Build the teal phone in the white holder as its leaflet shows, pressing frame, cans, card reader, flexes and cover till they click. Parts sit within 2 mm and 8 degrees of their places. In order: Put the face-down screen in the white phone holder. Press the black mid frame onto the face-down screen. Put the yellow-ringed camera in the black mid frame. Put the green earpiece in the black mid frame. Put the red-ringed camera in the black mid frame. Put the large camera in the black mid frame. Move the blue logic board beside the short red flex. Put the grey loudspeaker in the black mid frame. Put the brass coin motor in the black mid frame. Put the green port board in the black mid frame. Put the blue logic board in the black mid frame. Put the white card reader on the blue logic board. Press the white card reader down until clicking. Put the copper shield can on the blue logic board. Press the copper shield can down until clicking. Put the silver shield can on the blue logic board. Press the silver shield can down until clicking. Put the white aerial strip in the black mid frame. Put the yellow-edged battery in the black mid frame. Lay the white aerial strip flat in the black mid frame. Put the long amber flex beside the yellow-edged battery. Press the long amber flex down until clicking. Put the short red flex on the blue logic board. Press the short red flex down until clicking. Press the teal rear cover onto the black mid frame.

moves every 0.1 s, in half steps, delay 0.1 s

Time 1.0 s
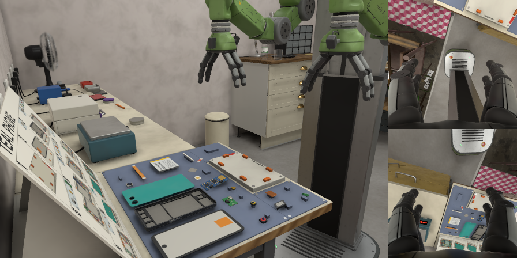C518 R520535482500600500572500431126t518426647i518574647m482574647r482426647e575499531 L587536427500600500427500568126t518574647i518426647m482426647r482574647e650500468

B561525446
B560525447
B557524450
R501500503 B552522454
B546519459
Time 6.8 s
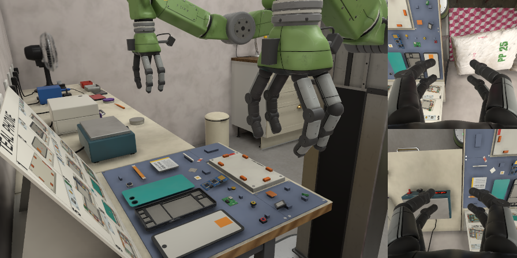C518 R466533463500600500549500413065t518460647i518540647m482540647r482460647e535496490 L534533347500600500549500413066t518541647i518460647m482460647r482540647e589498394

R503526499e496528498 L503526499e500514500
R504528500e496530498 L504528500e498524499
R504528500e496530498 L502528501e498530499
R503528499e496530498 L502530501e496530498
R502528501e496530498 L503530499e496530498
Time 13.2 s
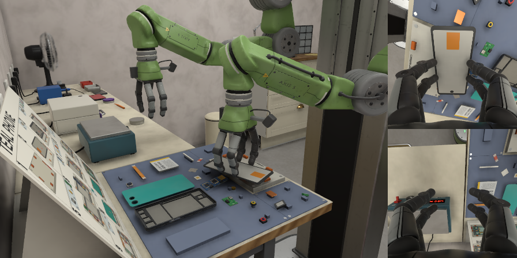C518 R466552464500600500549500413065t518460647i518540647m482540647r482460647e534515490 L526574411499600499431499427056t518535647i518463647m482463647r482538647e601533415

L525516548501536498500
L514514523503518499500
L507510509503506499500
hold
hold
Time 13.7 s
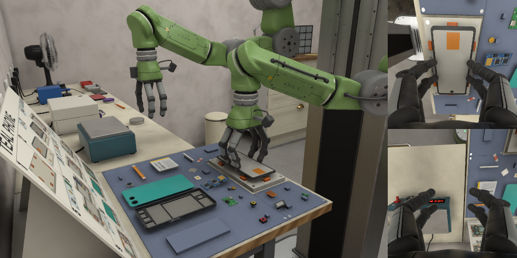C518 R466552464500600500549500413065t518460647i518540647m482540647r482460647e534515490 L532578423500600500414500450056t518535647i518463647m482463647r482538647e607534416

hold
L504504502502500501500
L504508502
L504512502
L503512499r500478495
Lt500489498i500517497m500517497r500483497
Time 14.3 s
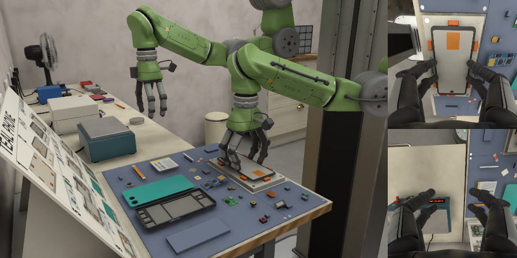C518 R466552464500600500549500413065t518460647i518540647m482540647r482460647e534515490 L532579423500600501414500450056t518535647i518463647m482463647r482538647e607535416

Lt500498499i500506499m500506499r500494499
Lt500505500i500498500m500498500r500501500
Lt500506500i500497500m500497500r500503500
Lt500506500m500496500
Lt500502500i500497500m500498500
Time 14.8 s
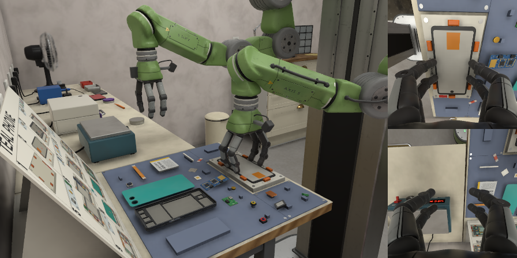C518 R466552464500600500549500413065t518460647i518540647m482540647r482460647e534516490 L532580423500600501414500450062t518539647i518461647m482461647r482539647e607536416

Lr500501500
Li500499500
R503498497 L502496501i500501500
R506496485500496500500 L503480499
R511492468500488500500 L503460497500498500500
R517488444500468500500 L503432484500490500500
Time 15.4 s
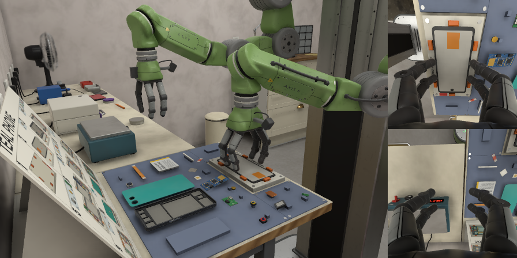C518 R467552462500600500551500414065t518460647i518540647m482540647r482460647e534515489 L532578423500600501414500450064t518540647i518460647m482460647r482540647e607535416

R522486429499446502500 L504410469502478501500
R525486421499428502500 L505406441502460501500
R526490424500420500500 L506416415500444500500
R522490427500418500500 L505446396500432500500
R521494431500418500500 L506474385500426500500
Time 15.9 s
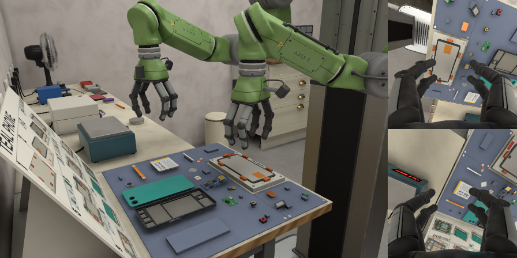C518 R472549443500600500589500454065t518460647i518540647m482540647r482460647e534511483 L532556409498600502434500425064t518540647i518460647m482460647r482540647e605524415

R519496434499418502500e496494483 L507490377500422500500e484490482
R521498435497418501500e498502484 L508494373499420502500e479492478
R520500437498418499500 L509492371499422502500
R520502437500418500500 L510486369497424501500
R520502439500418500500 L508480369497428501500
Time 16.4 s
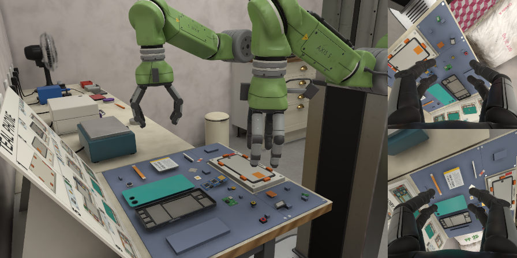C518 R476549426500600500596500527065t518460647i518540647m482540647r482460647e533508475 L533554377496600501498501400064t518540647i518460647m482460647r482540647e601521410

R520504439500418500500 L508482373497434501500
R520506439499418502500 L506492383497446501500e464492448
R520510439497420501500e499496482 L506506398497458501500e472492453
R521514440498418499500e498502484 L505510426497474503500e482494466
R520516437500418500500e495504481 L506508455497488503500e492496479
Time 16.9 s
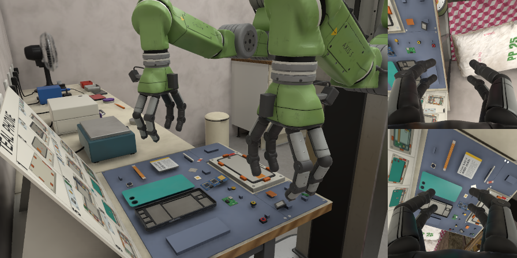C518 R481552410500600500552500585065t518460647i518540647m482540647r482460647e532504467 L535552348496600499545501411064t518540647i518460647m482460647r482540647e592518397

R519520434499418502500 L505504478497496501500
R520526432500418500500
R522538427500418500500
R523548425497422501500
R523562425497434501500e495514450 Le496498498
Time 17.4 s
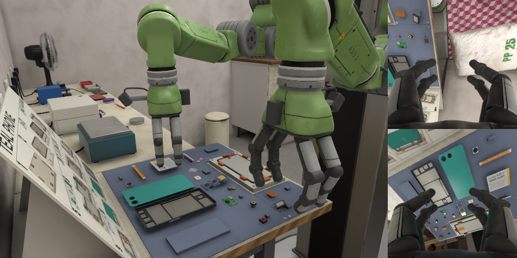C518 R486559392500600501479499598065t518460647i518540647m482540647r482460647e531502455 L535553344496600497548500412064t518540647i518460647m482460647r482540647e591517395

R522570433497450501500
R516558452497470501500
R509538473496488500500
R504520491
R503506499
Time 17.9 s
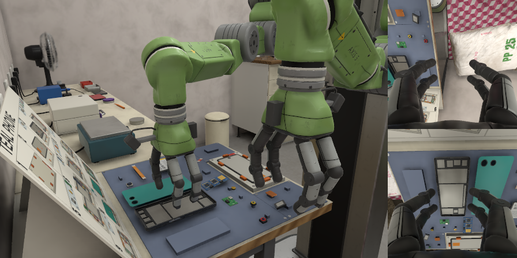C518 R490573379500600501449499586065t518460647i518540647m482540647r482460647e530504444 L535553343495600497548500412064t518540647i518460647m482460647r482540647e591517395

hold
R501498503499500502500
hold
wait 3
L501498503
R503500503
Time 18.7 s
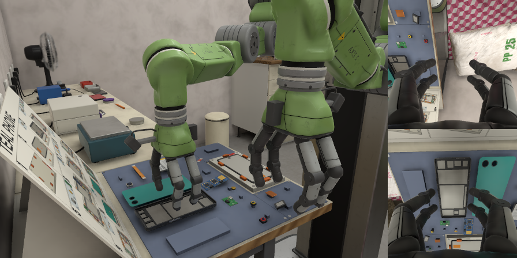C518 R489573378500600500449500586065t518460647i518540647m482540647r482460647e530505445 L535553344495600497548500412064t518540647i518460647m482460647r482540647e591517395

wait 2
R501498503
hold
Lt500502500i500498500m500498500r500502500
Lt500510502i500490502m500490502r500510502
Lt500520503i500478502m500478502r500522502
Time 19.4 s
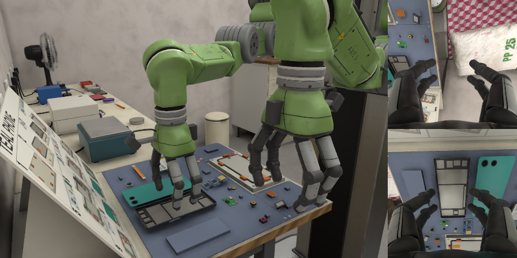C518 R489574379500600500449500586065t518460647i518540647m482540647r482460647e530505445 L535553344495600497548500412064t518540647i518460647m482460647r482541647e591517395

Lt500525501i500471500m500471500r500528500
Lt500521498i500476498m500476498r500523498
Lt500515497
hold
Lm500499499
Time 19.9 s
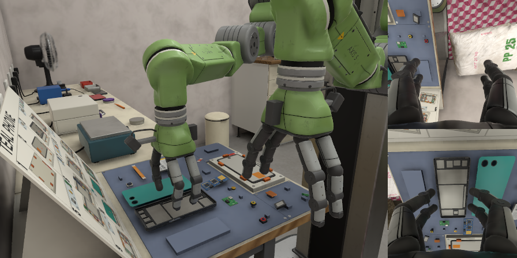C518 R489574379500600500449500586065t518460647i518540647m482540647r482460647e530505445 L535553344495600497548500412126t518571647i518428647m482427647r482572647e591517395

Lt500499500
R502502501 Lt500488500i500505500m500505500r500495500
R501506503 Lt500487500i500511500m500511500r500490500
R503516503500502500500 Lt500489500i500511500m500511500r500489500
R503526503 Lt500500501i500501500m500501500r500499500
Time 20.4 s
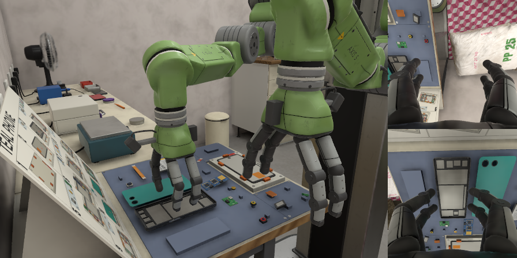C518 R489575379500600500450500586065t518460647i518540647m482540647r482460647e530506445 L535553344495600497548500412112t518563647i518435647m482435647r482565647e591517395

R501528503 Lt500497501i500507502m500507502r500493502
R501520503 Lt500501499i500503499m500503499r500497499
R502512501t500505500i500495500m500495500r500505500 Lt500499499i500502499m500502499r500498499
Lt500499499i500500498m500500498r500500498
Rt500505500r500505500 Lt500494501i500506501m500506501r500494501
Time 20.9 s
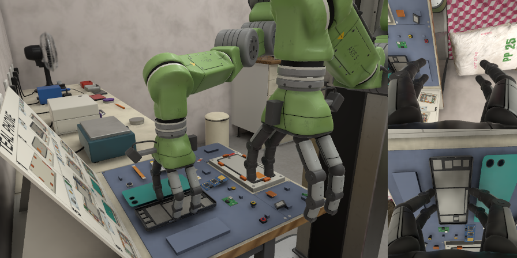C518 R489579379500600500450500587064t518460647i518540647m482540647r482460647e530508445 L535553344495600497548500412105t518562647i518440647m482440647r482560647e591517395

R503506503t500505500i500495500m500495500r500505500 Lt500499500i500501500m500501500r500499500
Rt500505500i500495500m500495500 Li500499500m500499500r500501500
Rt500505500i500495500m500495500r500505500
Rt500501500i500499500m500495500r500501500
Rt500504499i500495499m500495499r500505499
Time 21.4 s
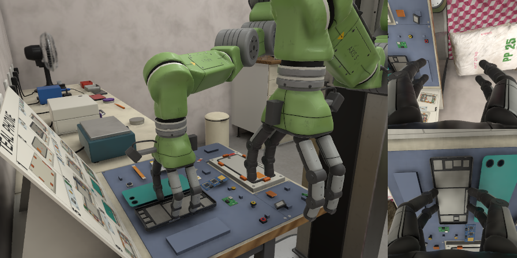C518 R489579379499600500450500587056t518466647i518538647m482538647r482463647e530508445 L535553344495600497548500412103t518560647i518441647m482441647r482559647e591517395

Rt500509498i500487498m500487498r500513498
R505498504t500515496i500479495m500479495r500521495 Lt500494500i500505500m500505500r500495500
R506482507500502500500t500517496i500477495m500477495r500523495 Lt500488500i500511500m500511500r500490500
R518468519500518500500 Lt500489500i500511500m500512500r500489500
R539462541500540500500 Lt500493500i500511499m500512499r500489500
R558472562500558500500 Lt500496500i500512493m500512493r500489494
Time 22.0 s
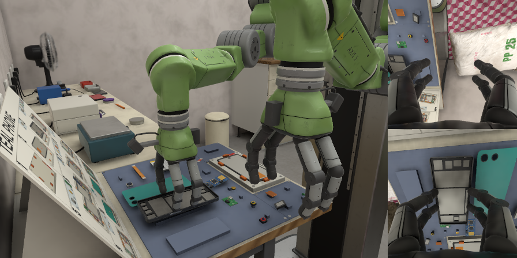C518 R493574383499600499462500593056t518466647i518538647m482538647r482463647e533510450 L535553344496600498548500412080t518548647i518452647m482453646r482548647e591517395

R570480571500568500500 Lt500496500i500510491m500507495r500489491
R573488574503574499500 Lt500494496i500506493m500505493r500495494
R573494574503576499500 Lt500492492r500498496
R571498574503576499500 Lt500498498i500503499m500504497r500497498
R573500574503576499500 Lt500497503i500508498m500508497r500491497
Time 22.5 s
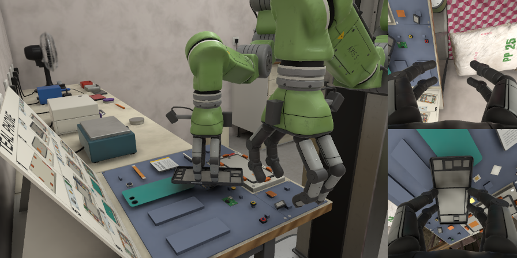C518 R508571400498600499519502598056t518466647i518538647m482538647r482463647e545519466 L535553344496600497548500412061t518539641i518463638m482463638r482538639e591517395

R573502574503574497500 Lt500499498i500499500m500499500r500501500
R574504575503574497500 Lt500496498i500502500m500502500r500498500
R571508569503570499500 Lt500499495i500495501m500496501r500505501
R561512561503564499500 Lt500500497
R546514546503548499500
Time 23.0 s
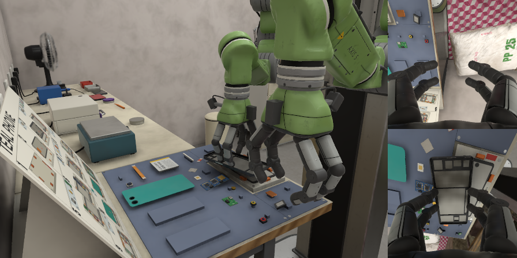C518 R526572418498600499575502566056t518466647i518538647m482538647r482463647e557527486 L535553344496600497548500412057t518537640i518465638m482465638r482536638e591517395

R529518528503530499500 Lr500501500
R516516513503514499500 Lm500499500
R507508505
hold
hold
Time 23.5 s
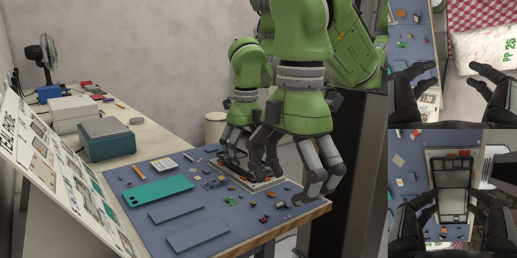C518 R531575424499600501586500551056t518466647i518538647m482538647r482463647e561530493 L535553344496600497548500412059t518537638i518463638m482463638r482537638e591517395

hold
hold
R503500499
R502500496
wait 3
R504506500500502500500 Lt500496495i500506493m500505493r500495493
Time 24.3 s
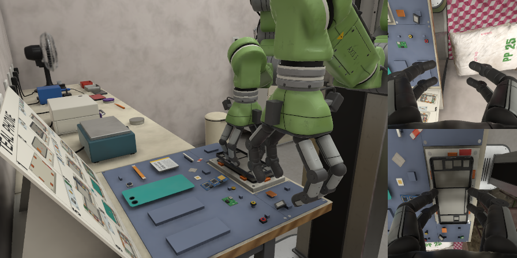C518 R531575423499600501586500551056t518466647i518538647m482538647r482463647e561530492 L535553344496600497548500412059t518537638i518463638m482463638r482537638e591517395

R504510500 Lt500489493i500511493m500511493r500489493
R503512499 Lt500489493i500511494m500512494r500489494
R503512499 Lt500493497i500508498m500505498r500492498
R503512499 Lt500497499i500503499m500503499r500497499
R503510499 Lt500498500i500502500m500502500r500498500
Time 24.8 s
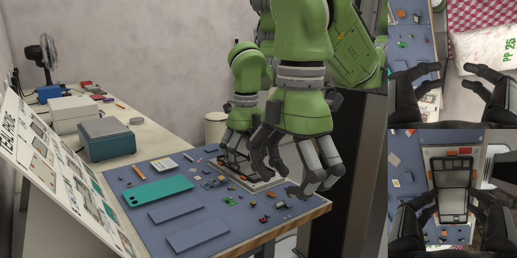C518 R532578423500600501587500550056t518466647i518538647m482538647r482463647e561531492 L535553344496600497548500412035t518526631i518475631m482474631r482525631e591517395

R502514501 Lt500508503i500503499m500503499r500497499
R502518501 Lt500498500i500501500m500502500r500499500
R502522501 Lt500497499
R502524501
hold
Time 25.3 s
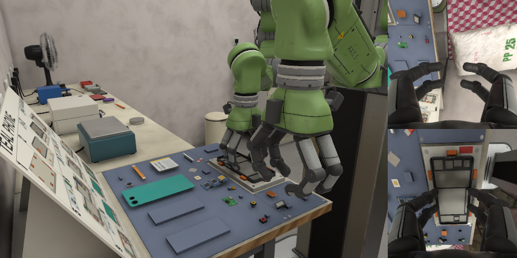C518 R532578423500600500587500550056t518466647i518538647m482539647r482464646e561532492 L535553344495600497548500412032t518524631i518477630m482477630r482524631e591517395

hold
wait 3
L501502494
hold
hold
hold
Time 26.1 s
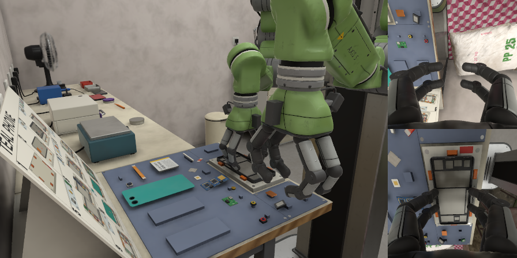C518 R531578423500600500587500550056t518467647i518539647m482539647r482464646e560532492 L535553344495600497548500412032t518524631i518477631m482477630r482524631e590517394

R504516502 Lt500496500i500505500m500505500r500495500
R504512502
R504506502 Lt500496500i500505500m500505500r500495500
R504500502t500515496r500521495 Lt500497500i500505500m500505500r500495500
Rt500510498i500482497m500482497r500516497 Lt500497500
R504500502499500502500t500501499i500493499m500493499r500505499 Lt500497500
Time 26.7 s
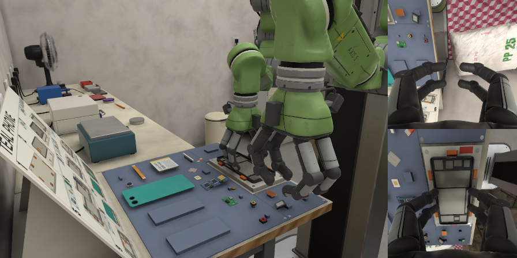C518 R531578423500600501587500550056t518467647i518539647m482539647r482464646e561532492 L534553343496600497548500412021t518519631i518482631m482482630r482518631e590517395

Rt500494500i500501500m500501500r500497500 Lt500500499i500502499m500502499r500498499
Rt500493500i500502500r500496500 Lt500498498i500506497m500506497r500494497
R503500499m500502500 Lt500500499i500501500m500501500r500499500
Rm500502500 Lt500497499i500504499m500504499r500496499
Ri500502500m500502500 Lt500499502i500497502m500497502r500503502
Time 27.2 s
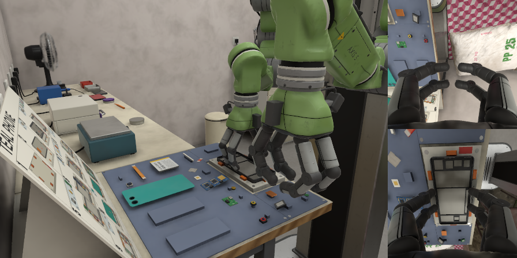C518 R532578423499600500587500550064t518460646i518539647m482539646r482460646e561532493 L535553343496600497548500412013t518516629i518487629m482487629r482513629e591517395

Lt500500501
Ri500501500m500502500 Lr500503501
hold
L504500502
Ri500499500 L503500503
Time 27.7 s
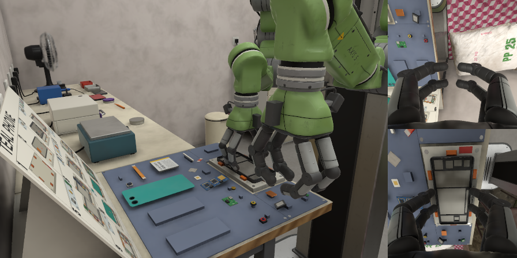C518 R532578423499600500587500550065t518460646i518541647m482541646r482460646e561532493 L535553344496600497548500412015t518516630i518485631m482485631r482515631e591517395

Rm500499500
L504498502
hold
hold
R500482500 L500496511
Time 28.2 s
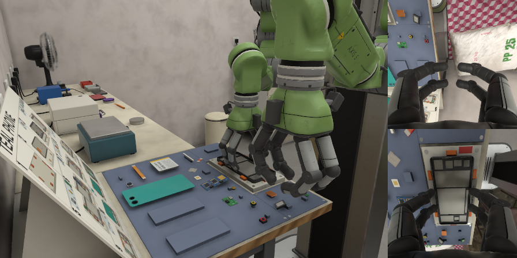C518 R532578423499600500587500550065t518460646i518540647m482540646r482460646e561532493 L535553344495600497548500412015t518516630i518485631m482485631r482515631e591517395

R497460501500504500500 L495490526
R489434506498522499500 L488486554
R478418510498542499500 L482488579
R465422516496560498500t500501500e491458492 L477506599
R457438519496572498500 L477532605
